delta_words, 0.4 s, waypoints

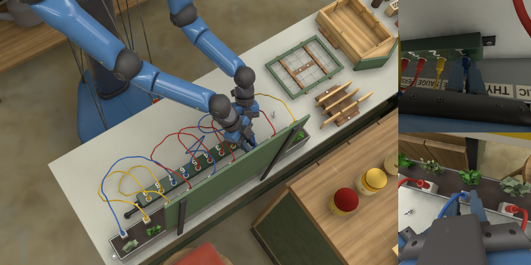R 259 1474 539, 55 76 -33, -52 0 -86, 23. L 256 1565 627, 9 76 -64, 99 1 15, 12. Base. Camera 1620, 5 93 37, 100 -6 0

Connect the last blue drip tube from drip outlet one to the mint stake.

R left 1 up 1 away 1 open 3 L up 2 away 1 tipaway 0 open 14 B500500500
